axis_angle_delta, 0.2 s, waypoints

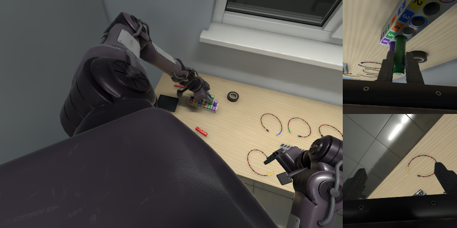R 443 31 245, 0 0 -100, 0 100 0, 110. L 508 481 79, 58 -27 -77, 42 91 -1, 17. Camera 86 67 813, 24 48 -84, 90 -44 0

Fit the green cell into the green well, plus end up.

right position: 0.0 0.0 0.0; rotation: 0.70 -0.71 -0.10 0.1
left position: 0.0 0.0 -0.6; gripper: 0.0
